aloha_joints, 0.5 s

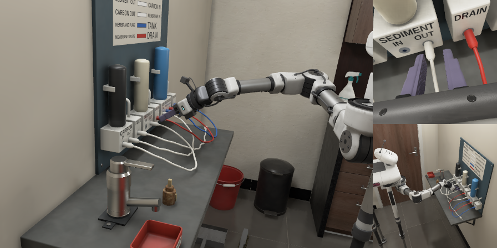R joints 80 104 -91 110 -121 44 58, 846 -218 130, 81 -10 -57, -12 -99 -1, 25. Torso joints 579. Camera 569 839 466, 17 -93 -31, -98 -20 7
[1.402, 1.821, -1.595, 1.919, -2.108, 0.762, 1.005, 0.23, 0.579]

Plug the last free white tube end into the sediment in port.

[1.520, 1.852, -1.568, 1.962, -2.203, 0.980, 1.259, 0.32, 0.580]
